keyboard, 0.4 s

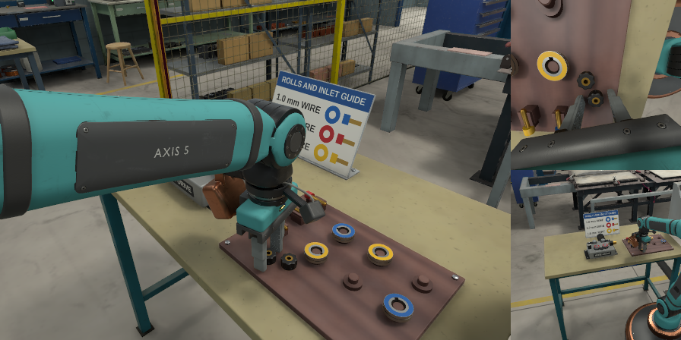R 12 429 448, -1 100 0, -54 -1 -84, 42. Camera 443, -1 51 86, 100 2 0

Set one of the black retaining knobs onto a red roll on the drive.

> x40
